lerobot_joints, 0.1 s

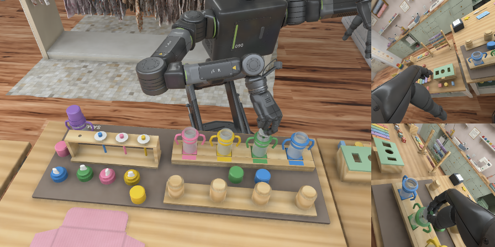R joints 92 44 -80 120 58 -80 63, 476 -109 164, 0 0 -100, 97 24 0, 5, tips 16 36 124, 24 55 125, 7 56 125, -11 43 56, -22 42 51. L joints 116 64 -64 127 91 -103 62, 375 245 351, 0 0 -100, -100 0 0, 96, tips 15 12 123, 21 -106 124, 4 -106 125, -13 -107 122, -28 -104 102. Torso joints 234. Base. Camera 1028 -556 855, -67 20 -71, 30 95 -1
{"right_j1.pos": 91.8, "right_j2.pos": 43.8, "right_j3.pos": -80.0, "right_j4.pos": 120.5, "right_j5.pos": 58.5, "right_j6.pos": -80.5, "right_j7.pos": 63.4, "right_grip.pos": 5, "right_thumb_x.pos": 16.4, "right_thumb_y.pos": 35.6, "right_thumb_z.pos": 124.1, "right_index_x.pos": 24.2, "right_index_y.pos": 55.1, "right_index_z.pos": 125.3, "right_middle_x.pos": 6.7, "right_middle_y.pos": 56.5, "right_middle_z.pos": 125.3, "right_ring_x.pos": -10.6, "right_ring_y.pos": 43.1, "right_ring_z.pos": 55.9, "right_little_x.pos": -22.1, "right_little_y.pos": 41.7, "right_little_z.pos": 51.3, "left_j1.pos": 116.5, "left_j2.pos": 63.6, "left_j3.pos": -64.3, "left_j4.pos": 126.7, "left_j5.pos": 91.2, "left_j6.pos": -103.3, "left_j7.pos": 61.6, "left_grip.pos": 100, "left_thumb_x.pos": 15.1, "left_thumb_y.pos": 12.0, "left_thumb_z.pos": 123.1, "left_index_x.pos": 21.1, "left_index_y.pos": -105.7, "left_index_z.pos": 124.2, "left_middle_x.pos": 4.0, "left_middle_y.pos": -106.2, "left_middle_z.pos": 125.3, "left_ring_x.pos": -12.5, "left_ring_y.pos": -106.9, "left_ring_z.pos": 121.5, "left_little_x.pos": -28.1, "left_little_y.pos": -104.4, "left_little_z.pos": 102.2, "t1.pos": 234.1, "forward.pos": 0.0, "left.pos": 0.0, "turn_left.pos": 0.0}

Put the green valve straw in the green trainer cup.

{"right_j1.pos": 91.7, "right_j2.pos": 44.2, "right_j3.pos": -79.9, "right_j4.pos": 120.7, "right_j5.pos": 58.5, "right_j6.pos": -80.4, "right_j7.pos": 63.3, "right_grip.pos": 0, "right_thumb_x.pos": 16.9, "right_thumb_y.pos": 46.4, "right_thumb_z.pos": 120.4, "right_index_x.pos": 23.0, "right_index_y.pos": 50.3, "right_index_z.pos": 123.6, "right_middle_x.pos": 6.2, "right_middle_y.pos": 50.5, "right_middle_z.pos": 122.6, "right_ring_x.pos": -10.8, "right_ring_y.pos": 43.3, "right_ring_z.pos": 55.5, "right_little_x.pos": -21.7, "right_little_y.pos": 41.7, "right_little_z.pos": 51.3, "left_j1.pos": 116.5, "left_j2.pos": 63.6, "left_j3.pos": -64.3, "left_j4.pos": 126.7, "left_j5.pos": 91.2, "left_j6.pos": -103.3, "left_j7.pos": 61.6, "left_grip.pos": 100, "left_thumb_x.pos": 15.1, "left_thumb_y.pos": 12.0, "left_thumb_z.pos": 123.1, "left_index_x.pos": 21.1, "left_index_y.pos": -105.6, "left_index_z.pos": 124.2, "left_middle_x.pos": 4.0, "left_middle_y.pos": -106.2, "left_middle_z.pos": 125.3, "left_ring_x.pos": -12.5, "left_ring_y.pos": -106.9, "left_ring_z.pos": 121.5, "left_little_x.pos": -28.1, "left_little_y.pos": -104.4, "left_little_z.pos": 102.2, "t1.pos": 234.1, "forward.pos": 0.0, "left.pos": 0.0, "turn_left.pos": 0.0}
